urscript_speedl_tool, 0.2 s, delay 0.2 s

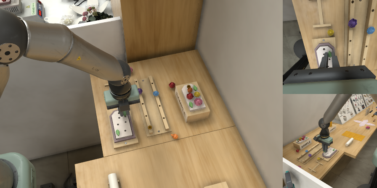R -90 831 504, 0 100 0, 97 0 24, 11. Camera 1684, -3 82 57, 100 4 0

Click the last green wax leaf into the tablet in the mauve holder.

speedl(in_tool([0.000, 0.000, 0.024, 0.00, 0.00, 0.00]), a=5)
rq_move(254)
